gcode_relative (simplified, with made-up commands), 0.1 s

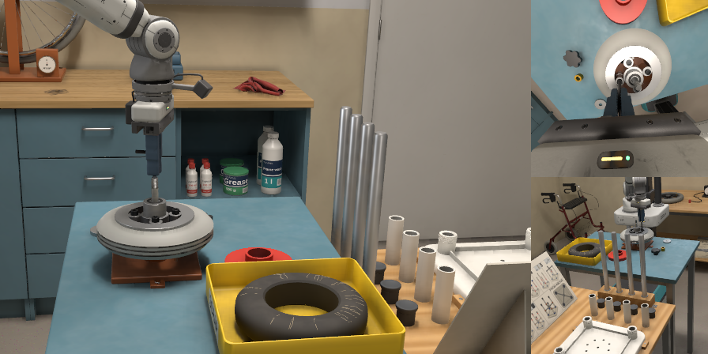R 547 271 168, 0 0 -100, -27 -96 0, 5. Base. Camera 511 -932 534, 18 94 -30, 98 -18 4

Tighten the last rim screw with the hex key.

G91 G1 X0.0 Y0.0 Z0.0 A0.0 B0.0 C0.0 S0.0
